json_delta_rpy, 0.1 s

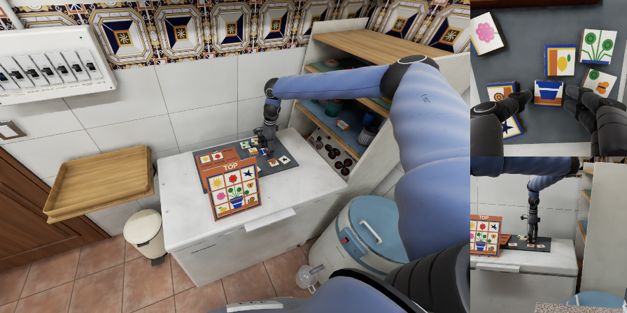R 835 -388 38, 0 0 -100, 100 -2 0, 60, tips 0 -42 177, 15 41 178, -15 40 178. Base. Camera 136 -28 764, 68 -18 -72, -25 -97 0

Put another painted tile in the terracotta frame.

{"arm": {"position": {"x": -0.1, "y": 0.4, "z": -2.2}, "grip": 0.33}}
